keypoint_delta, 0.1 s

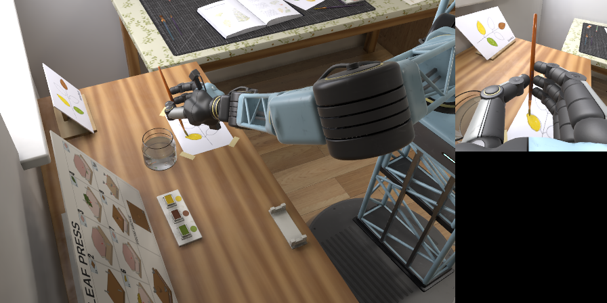R -136 808 983, -67 42 61, 67 0 74, 4, tips 0 -14 176, 30 13 177, 0 13 177, -30 13 178. Camera 910, 1 71 70, 100 -1 0

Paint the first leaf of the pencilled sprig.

R501499498503500503497500497t500509496i500494498m500494497r500495498
